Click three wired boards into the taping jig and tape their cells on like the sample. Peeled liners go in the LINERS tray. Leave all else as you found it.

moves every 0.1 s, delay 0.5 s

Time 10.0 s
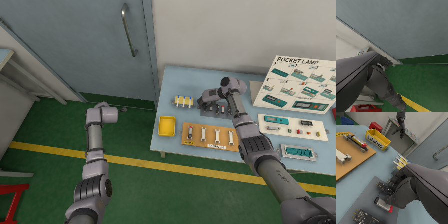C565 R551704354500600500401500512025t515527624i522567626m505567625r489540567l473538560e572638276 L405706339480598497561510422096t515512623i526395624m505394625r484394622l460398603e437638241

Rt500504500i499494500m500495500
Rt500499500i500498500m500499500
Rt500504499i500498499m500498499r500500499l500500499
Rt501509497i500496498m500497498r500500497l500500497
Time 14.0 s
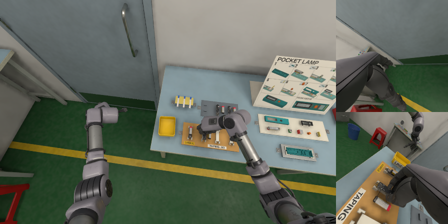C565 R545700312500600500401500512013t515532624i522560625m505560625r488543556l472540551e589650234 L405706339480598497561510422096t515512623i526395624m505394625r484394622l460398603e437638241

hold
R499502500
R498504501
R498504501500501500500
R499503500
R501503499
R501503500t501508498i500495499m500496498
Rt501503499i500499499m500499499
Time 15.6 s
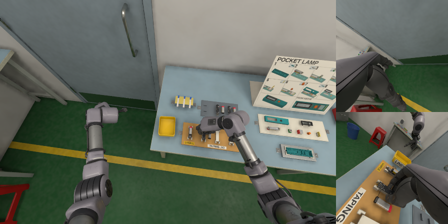C565 R544702312500600500401500513015t515531624i522561626m505561625r488543556l472540551e587651234 L405706339480598497561510422096t515512623i526395624m505394625r484394622l460398603e437638241

Rr500499505
Rr500499505l500499505
Rl500499503
Rr500499503l500499503
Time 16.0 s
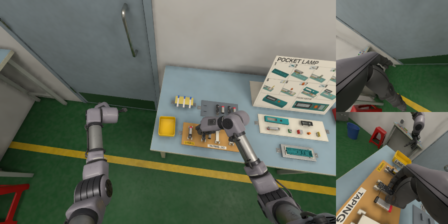C565 R544702312500600500401500513022t515528624i522564625m505565625r488543556l472540551e587651234 L405706339480598497561510422096t515512623i526395624m505394625r484394622l460398603e437638241

Rr500499503l500499502
R500499500t500501500i500498500m500498500r500500503l500499503
R500495499t500505500i499494500m500495500
R500490498
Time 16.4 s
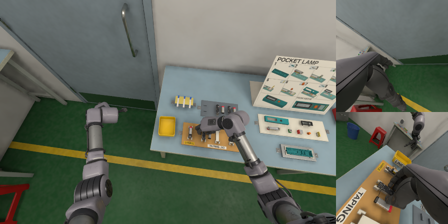C565 R544702312500600500401500513024t515527624i522566626m505566625r489541562l473539556e587651234 L405706339480598497561510422096t515512623i526395624m505394625r484394622l460398603e437638241

R500489496t500504500i499494500m500495500r500500501
R500492495t500504500i499494500m500495500
R499496496500499500500t500504500i499494500m500495500
Rt500504500i499493500m500495500
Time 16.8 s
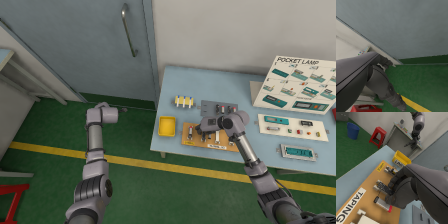C565 R544702312500600500401500513023t515528624i522565626m505566625r489540565l473538559e587651234 L405706339480598497561510422096t515512623i526395624m505394625r484394622l460398603e437638241

Rt500504500i499494499m500495500
Rt500504500m500495500
Rt500504500m500495500
Rt500504500
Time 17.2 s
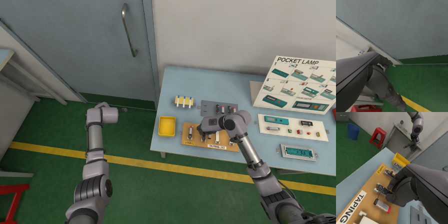C565 R544698310500600500401500513010t515533624i521557626m505559625r489540566l473537560e589650233 L405706339480598497561510422096t515512623i526395624m505394625r484394622l460398603e437638241

Rt500505500
R501503500t500504499i500498500m500498499r500500499l500500499
R501507500t501508497i500495499m500496498r500500497l500500498
R501509500t500504498i500496499m500498499l500500497
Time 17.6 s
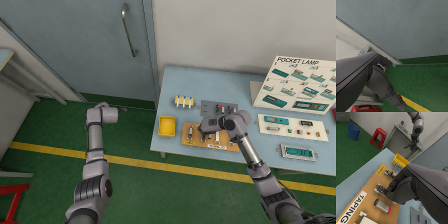C565 R544698310500600500401500512000t515538624i521551625m505553626r489540566l473537560e589650233 L405706339480598497561510422096t515512623i526395624m505394625r484394622l460398603e437638241

R500508500r500500497
R501510500t501508498i500495498m500497499r500500497l500500498
R501512500l500501498
R502514500m500497499r500501498
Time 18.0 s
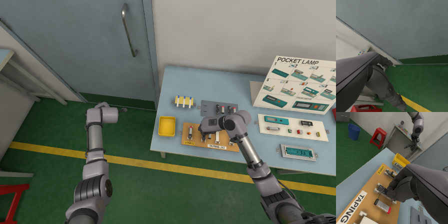C565 R544699310500600500401500512000t515541625i521552626m505550625r489540566l473537559e589650233 L405706339480598497561510422096t515512623i526395624m505394625r484394622l460398603e437638241

R502516500
hold
hold
hold
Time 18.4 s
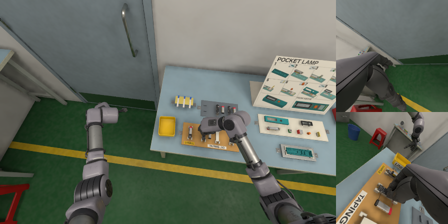C565 R544700310499600500401499512000t515539625i521550625m505548625r489540562l473538556e589650233 L405706339480598497561510422096t515512623i526395624m505394625r484394622l460398603e437638241

R502508500
R502499501t501508497l500500499
R505487506t500503498i500501500m500503500r500500501l500500501
R510477515t500493500i501510501m500513501r500499504l500499503
R518480530t500487500i501516501m500518501r500499505l500499505
R524492541t500487501i501515500m500516501r500499505
R529498549500501500500t500491500m500509500
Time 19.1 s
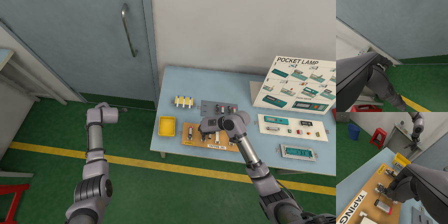C565 R544700310500600500401500512000t515540625i521550625m505548625r488541560l473538555e588651233 L405706339480598497561510422096t515512623i526395624m505394625r484394622l460398603e437638241

R530499550r500500501
R530500550
R529500549501500499500
R524502541
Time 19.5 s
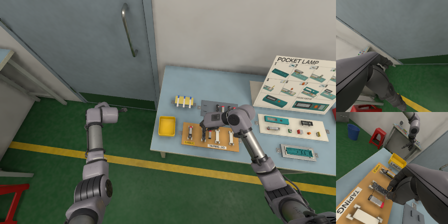C565 R548693316500600500401500512008t515535624i521558626m505559625r489540564l473538558e593647239 L405705339480598497561510422096t515512623i526395624m505394625r484394622l460398603e437638241

R520504533
R514507522
R508507515
R503506506
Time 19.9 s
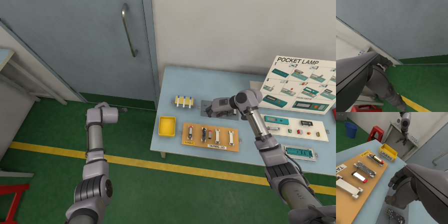C565 R560693337500600499401500513026t515527624i522567626m505567625r489540566l473537560e593642257 L405706339480598497561510422096t515512623i526395624m505394625r484394622l460398603e437638241

hold
hold
hold
hold
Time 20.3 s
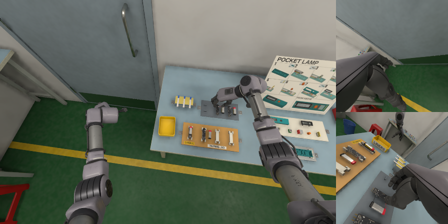C565 R568694351500600500401500513026t515526624i522567626m505568625r489540566l473537560e588636272 L405706339480598497561510422096t515512623i526395624m505394625r484394622l460398603e437638241

R500506497
R499512495
R499516494499501501500
R499515496
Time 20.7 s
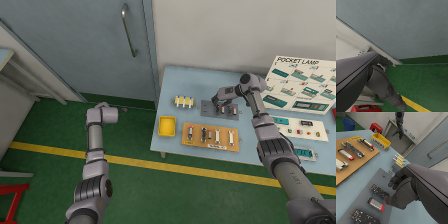C565 R569696353500600500401500513026t515526624i522567626m505568625r489540566l473537560e587635274 L405706339480598497561510422096t515512623i526395624m505394625r484394622l460398603e437638241

R500513498500500500500
R499510499
R499506499
hold
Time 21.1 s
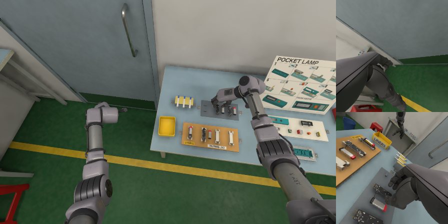C565 R569699351500600500401500513026t515526624i522567626m505568625r489540566l473537560e587635273 L405706339480598497561510422096t515512623i526395624m505394625r484394622l460398603e437638241

hold
Rt500501500i500497500m500498500
Rt500505500i499494500m500495500
Rm500495500
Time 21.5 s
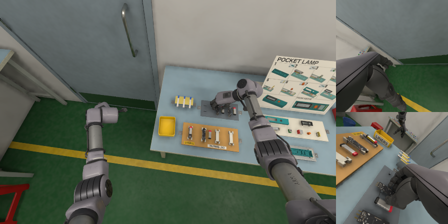C565 R568704351500600500401500513026t515526624i522567626m505568625r489540566l473537560e585636273 L405706339480598497561510422096t515512623i526395624m505394625r484394622l460398603e437638241

Rt500504500i499494500m500495500
Rt500504500i499494500m500495500
Rt500504500i499493500m500495500
Rt500499500i500499499m500497500
Rt501505498i500496498m500498498
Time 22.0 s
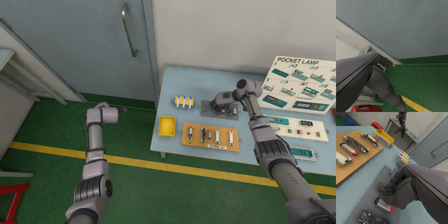C565 R568704350500600500401500513023t515528624i522565626m505566626r489540566l473537560e585636273 L405706339480598497561510422096t515512623i526395624m505394625r484394622l460398603e437638241

Rt501510497i500495498m500497498r500500497l500500498
Rt501514496i499493498m500496498
Rr500500497l500500497
Rm500495498r500500497
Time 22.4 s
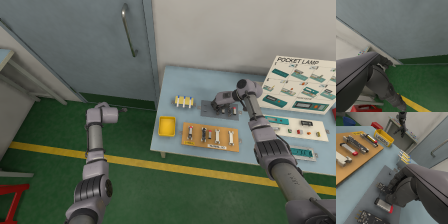C565 R568704350500600500401500513014t515531625i522560627m505560626r489540566l473537560e585636273 L405706339480598497561510422096t515512623i526395624m505394625r484394622l460398603e437638241

Rr500500497l500500498
Rr500500497l500500498
hold
R500499501t502512497r500501497l500500498
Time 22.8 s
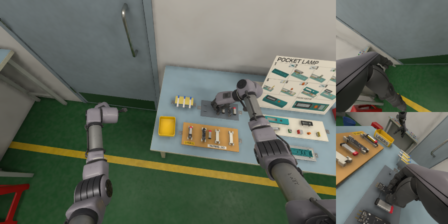C565 R569704350500600500401500513013t515531624i521559626m505560625r489540564l473538558e585636273 L405706339480598497561510422096t515512623i526395624m505394625r484394622l460398603e437638241

R500494501
R500487500r500501497l500501498
R501478500
R501472498
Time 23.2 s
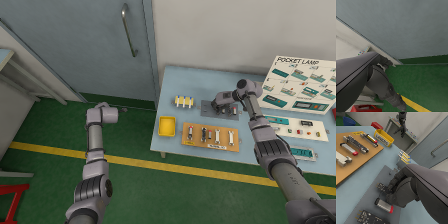C565 R569704350500600500401500513013t514532624i521559626m505560625r489540560l473538555e585636273 L405706339480598497561510422096t515512623i526395624m505394625r484394622l460398603e437638241

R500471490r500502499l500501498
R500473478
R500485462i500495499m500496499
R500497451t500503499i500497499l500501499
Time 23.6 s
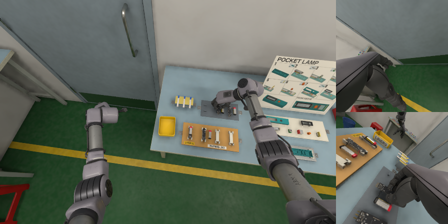C565 R569700351500600500401500513013t515532624i521559626m505560625r488541557l473538553e586636273 L405706339480598497561510422096t515512623i526395624m505394625r484394622l460398603e437638241

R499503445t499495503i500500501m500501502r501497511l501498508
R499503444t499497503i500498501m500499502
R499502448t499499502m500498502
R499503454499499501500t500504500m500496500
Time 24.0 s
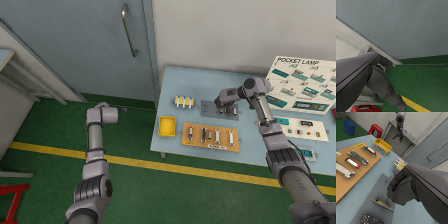C565 R569689345501600500401501513000t516542622i521553624m505555623r488543556l472539551e594637266 L405706339480598497561510422096t515512623i526395624m505394625r484394622l460398603e437638241

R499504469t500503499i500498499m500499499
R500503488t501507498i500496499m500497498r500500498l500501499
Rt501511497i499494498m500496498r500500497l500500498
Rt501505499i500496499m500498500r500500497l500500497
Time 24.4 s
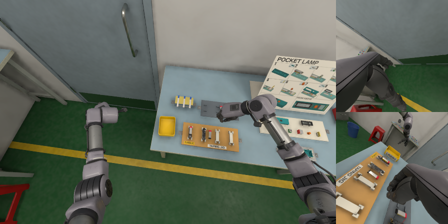C565 R569689323501600500401501513000t515538624i521553625m505554625r489540565l473537558e611635247 L405706339480598497561510422096t515512623i526395624m505394625r484394622l460398603e437638242

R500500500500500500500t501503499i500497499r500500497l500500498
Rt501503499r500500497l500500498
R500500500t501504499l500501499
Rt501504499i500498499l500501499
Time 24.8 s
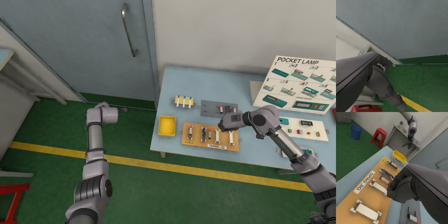C565 R568690312500600500401500513000t515541624i521551626m505551624r489540565l473538558e620629238 L405706339480598497561510422096t515512623i526395624m505394625r484394622l460398603e437638242

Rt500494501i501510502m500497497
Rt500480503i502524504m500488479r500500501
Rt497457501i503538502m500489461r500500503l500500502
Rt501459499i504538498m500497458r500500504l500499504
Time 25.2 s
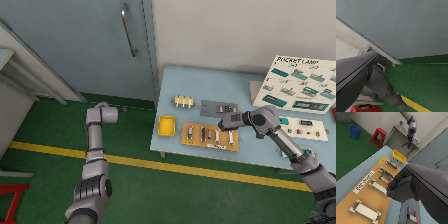C565 R568690312500600500401500513000t515541624i521551626m505550625r489540561l473538555e620629238 L405706339480598497561510422096t515512623i526395624m505394625r484394622l460398603e437638241

Rt501469497m500503474r500500504l500499504
Rt502482496i502519496
Ri501513497m500502496
Rm500502497
hold
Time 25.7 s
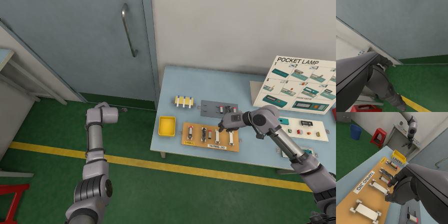C565 R569690312500600500401500513020t514522627i523575630m505538603r489540562l473538555e620629238 L405706339480598497561510422096t515512623i526395624m505394625r484394622l460398603e437638241

R500500501500501500500t500507501i500498500
R502501503500503499500t500511501i500495500
R505503507500505497500t499513501i499492500
R509505511500509495500t499512500i499494499
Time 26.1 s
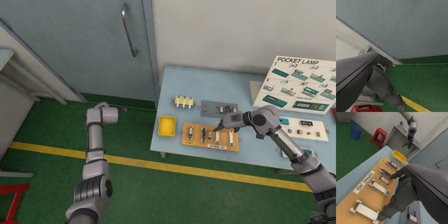C565 R569690312500600500401500513067t515490623i525601626m505542577r489540566l473537559e620629238 L405706339480598497561510422096t515512623i526395624m505394625r484394622l460398603e437638241

R511506514501512494500t500507500
R513506517501515493500t500506500i499495499
R514505519501516492500t500505500i499493499
R514503519501518492500i500496500
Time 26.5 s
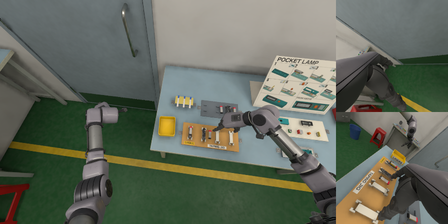C565 R569690313500600500401501514061t515494624i525598627m505543575r489540566l473537559e620629238 L405706339480598497561510422096t515512623i526395624m505394625r484394622l460398603e437638241

R514502518501518492500i499495500
R513501517502518492500t501504500i500496500m500500499
R512500516502517492500t500499500i500499500
R511500515502518492500t500499500i500500501
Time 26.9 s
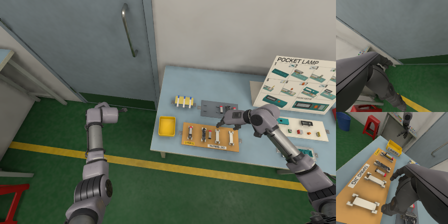C565 R573693318508600500405508530047t515505624i524591626m505543575r489540566l473537559e617632238 L405706339480598497561510422096t515512623i526395624m505394625r484394622l460398603e437638241

R511501514502518492500t500499500i500500501
R509500514503518492500i500499500
R508500513503518493500m500500501
R506500512503518493500
